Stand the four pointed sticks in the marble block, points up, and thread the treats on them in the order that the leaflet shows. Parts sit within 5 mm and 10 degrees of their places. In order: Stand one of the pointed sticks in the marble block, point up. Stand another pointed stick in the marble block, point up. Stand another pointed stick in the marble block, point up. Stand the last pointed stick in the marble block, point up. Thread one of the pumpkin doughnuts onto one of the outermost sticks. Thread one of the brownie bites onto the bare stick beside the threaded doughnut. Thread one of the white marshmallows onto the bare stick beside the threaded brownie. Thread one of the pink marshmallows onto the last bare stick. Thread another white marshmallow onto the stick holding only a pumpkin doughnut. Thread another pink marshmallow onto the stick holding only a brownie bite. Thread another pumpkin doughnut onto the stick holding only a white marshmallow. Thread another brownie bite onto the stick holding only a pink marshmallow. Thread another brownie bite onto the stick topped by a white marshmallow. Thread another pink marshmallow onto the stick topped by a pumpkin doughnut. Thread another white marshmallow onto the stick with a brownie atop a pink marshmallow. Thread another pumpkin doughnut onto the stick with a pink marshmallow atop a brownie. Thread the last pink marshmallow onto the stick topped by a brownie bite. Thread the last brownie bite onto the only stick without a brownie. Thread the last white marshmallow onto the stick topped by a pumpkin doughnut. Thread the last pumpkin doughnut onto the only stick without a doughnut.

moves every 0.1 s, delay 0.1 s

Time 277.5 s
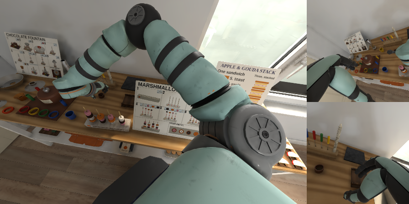C551 R435602347473595518557501582045t513511605i518568605m504568605e495520328 L412522282500600500563500422081t513510603i518411604m503410605e392496200 E461547

R541500535500519499500
R542501534500519499500
R543502533500519500500
R543502533500519500500
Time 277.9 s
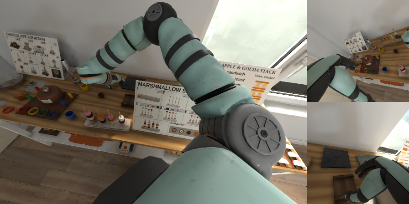C551 R453602363480595524578501562045t513511605i518568605m504568605e505520335 L412521282500600500563500422081t513510603i518411604m503410605e392496200 E461547

R543503532500519499500
R542503531500519499500
R543503531500518499500
R544504530500517499500
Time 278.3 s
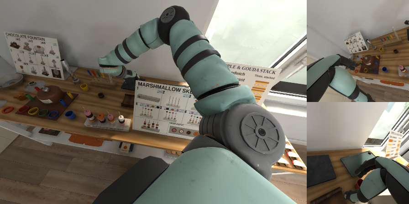C551 R472604378488595529593501537045t513511605i518568605m504568605e515522340 L412521282500600500563500422081t513510603i518411604m503410605e392496200 E461547

R545505528500515500500
R546506526500513500500
R547507524501512500500
R548508522501511499500
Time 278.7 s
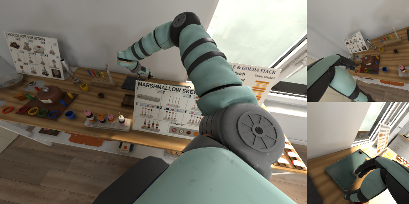C551 R492607391495595530599501515045t513511605i518568605m504568605e525525344 L412521282500600500563500422081t513510603i518411604m503410605e392496200 E461547

R548509520500509499500
R549510518500507500500
R550511515500505500500
R550512513501504500500e531514503
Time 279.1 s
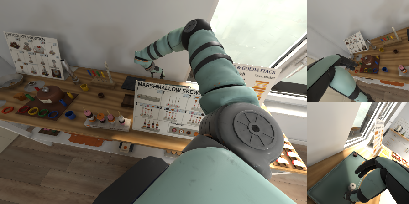C551 R513612400500595530600500500045t513511605i518568605m504568605e536529347 L412521282500600500563500422081t513510603i518411604m503410605e392496200 E461547

R551513511e533515502
R551513510500501500500e530513500
R550514509500501500500
R550514509
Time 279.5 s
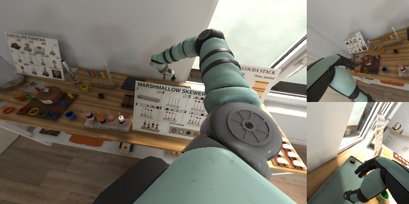C551 R535618406501595530600500496045t513511605i518568605m504568605e550535347 L412522282500600500563500422081t513510603i518411604m503410605e391496200 E461547

R550514509
R551514509
R551513509501501500500
R550513508
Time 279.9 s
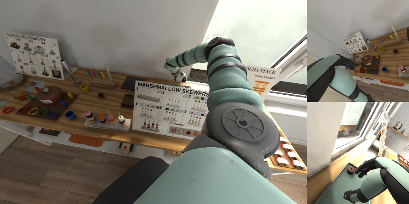C551 R558626411501595530600500496045t513511605i518568605m504568605e560539346 L412521282500600500563500422081t513510603i518411604m503410605e392496200 E461547

R546515508
R532521505
R516524502
R505515500
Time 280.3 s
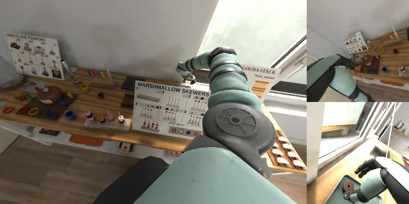C551 R577634415501595530600500495045t513511605i518568605m504568605e565547345 L412521282500600500563500422081t513510603i518411604m503410605e391496200 E461547

hold
hold
R499498498500501500500
hold
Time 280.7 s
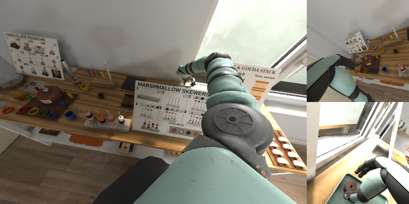C551 R578638415501595531600500495045t513511605i518568605m504568605e564551345 L412521282500600500563500422081t513510603i518411604m503410605e392496200 E461547

hold
hold
hold
R499497498
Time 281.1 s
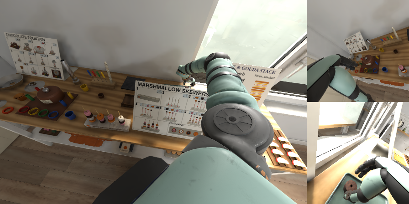C551 R578638415502595530600500494045t513511605i518568605m504568605e564551345 L412521282500600500563500422081t513510603i518411604m503410605e391496200 E461547

R498497497
hold
hold
R502504498t500503500i500498500m500499500
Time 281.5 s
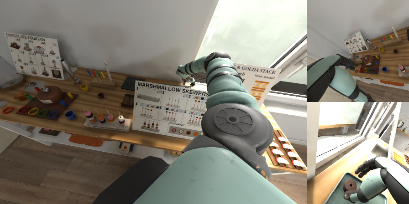C551 R578638415502595530600500494045t513511605i518568605m504568605e564551345 L412521282500600500563500422081t513510603i518411604m503410605e391496200 E461547

R504511498t500506500i500495500m500495500
R504514498
R503513498t499505500i500495500m500495500
R501509498t499505499i500496500m500496500
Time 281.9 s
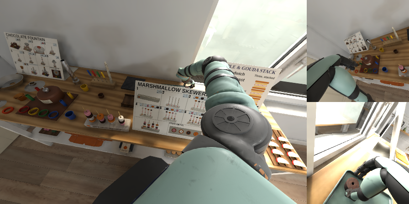C551 R579644415502595530600500494035t513516605i518564605m504564605e563555345 L412521282500600500563500422081t513510603i518411604m503410605e391496200 E461547

R501504498i500496500m500496500
Rt500504500i500496500m500496500
Rt500503500i500496500m500496500
Rt500498500i500501500m500498500
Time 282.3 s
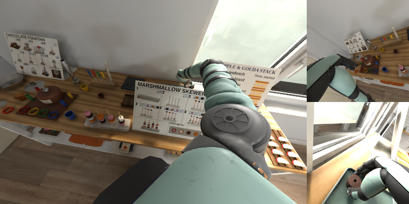C551 R579646415502595530600500494028t512519604i518559605m504559605e562557345 L412521282500600500563500422081t513510603i518411604m503410605e391496200 E461547

R499496499t500503500i500499500m499500500
R499486499t501508498i500496499m500499499
R498476499t501511498i500493499m500498499
R486471499500499500500
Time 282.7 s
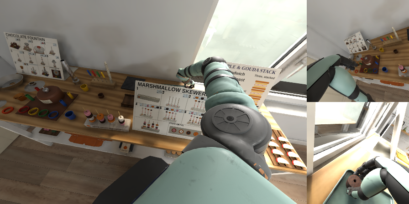C551 R579643415502595531600500494026t513521604i518559605m503559605e563555345 L412521282500600500563500422081t513510603i518411604m503410605e391496200 E461547

R471472501500498500500t501509498i499492498m500496499
R458479502500498500500t501509498m500495499
R450486503500498500500
R448489503500498499500
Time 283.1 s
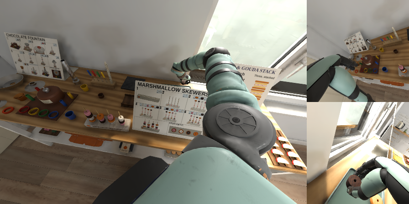C551 R565633416501595531600500497023t513522604i517557605m503557605e561547346 L411521282500600500563500422081t513510603i518411604m503410605e391496200 E461547

R448489503500498500500
R449489503500498500500
R449488503500498500500
R448488502500498500500t500510498i500494499
